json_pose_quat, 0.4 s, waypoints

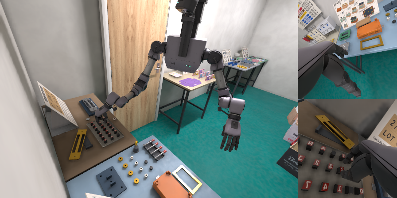R 551 -440 57, 0 1 -100, 74 -67 -1, 10, tips 15 29 124, 22 64 126, 5 43 75, -11 40 66, -27 38 59. L 487 386 198, 0 0 -100, -100 0 0, 96, tips 15 12 123, 26 -105 124, 5 -106 125, -16 -106 122, -40 -102 103. Base. Camera 1214 162 795, -81 -29 -51, -38 92 8
{"right": {"position": [0.551, -0.440, 0.057], "rotation": [0.004, -0.915, -0.403, 0.000], "gripper": 0.010, "thumb": [0.015, 0.029, 0.124], "index": [0.022, 0.064, 0.126], "middle": [0.005, 0.043, 0.075], "ring": [-0.011, 0.040, 0.066], "little": [-0.027, 0.038, 0.059]}, "left": {"position": [0.487, 0.386, 0.198], "rotation": [0.001, -0.707, 0.707, 0.000], "gripper": 0.096, "thumb": [0.015, 0.012, 0.123], "index": [0.026, -0.105, 0.124], "middle": [0.005, -0.106, 0.125], "ring": [-0.016, -0.106, 0.122], "little": [-0.040, -0.102, 0.103]}, "base": [0.000, 0.000, 0.000]}

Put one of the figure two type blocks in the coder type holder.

{"right": {"position": [0.551, -0.440, 0.047], "rotation": [0.002, -0.915, -0.404, -0.001], "index": [0.022, 0.063, 0.126], "middle": [0.005, 0.043, 0.074], "ring": [-0.011, 0.041, 0.066], "little": [-0.027, 0.037, 0.060]}, "left": {"rotation": [0.000, -0.707, 0.707, -0.001]}}
